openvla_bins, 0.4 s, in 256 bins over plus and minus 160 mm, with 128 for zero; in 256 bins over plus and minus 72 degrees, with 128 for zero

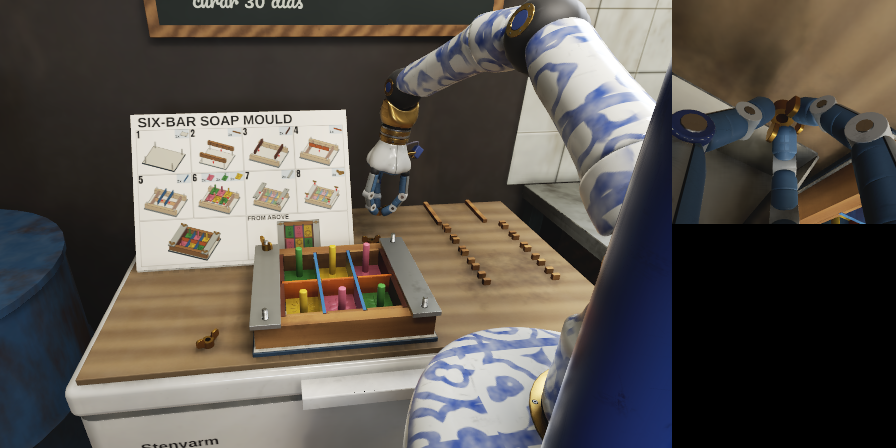R 93 -36 952, -15 88 45, 21 48 -85, 12, tips 0 -16 147, 12 7 147, -11 7 147. Base. Camera 1336, 1 -89 -46

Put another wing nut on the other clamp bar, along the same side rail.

146 135 51 128 111 119 0 128 128 128 128 128 128 128 128 128 128 128 128
